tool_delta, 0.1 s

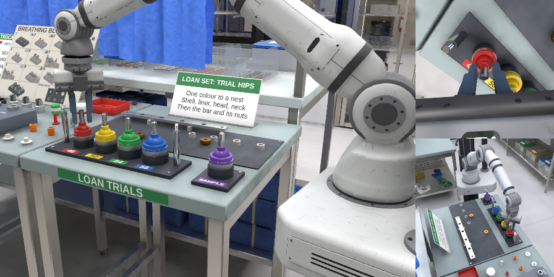R -309 277 964, -1 100 0, 92 1 38, 24. Camera 359, 1 32 95, 100 -2 0

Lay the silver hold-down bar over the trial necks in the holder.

R500500493
